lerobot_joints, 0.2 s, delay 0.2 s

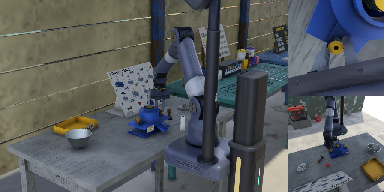R joints 27 42 86 0 52 -165, 478 -210 93, 0 0 -100, 67 75 0, 27. Torso joints 520. Base. Camera -799 1441 817, 62 -73 -29, -77 -64 -1
{"j1.pos": 26.9, "j2.pos": 41.9, "j3.pos": 86.1, "j4.pos": 0.3, "j5.pos": 51.9, "j6.pos": -165.3, "grip.pos": 24, "t1.pos": 519.6, "forward.pos": 0.0, "left.pos": 0.0, "turn_left.pos": 0.0}

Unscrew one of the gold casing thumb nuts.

{"j1.pos": 26.7, "j2.pos": 42.1, "j3.pos": 85.6, "j4.pos": -0.3, "j5.pos": 52.4, "j6.pos": -167.0, "grip.pos": 38, "t1.pos": 519.6, "forward.pos": 0.1, "left.pos": 0.2, "turn_left.pos": 0.0}
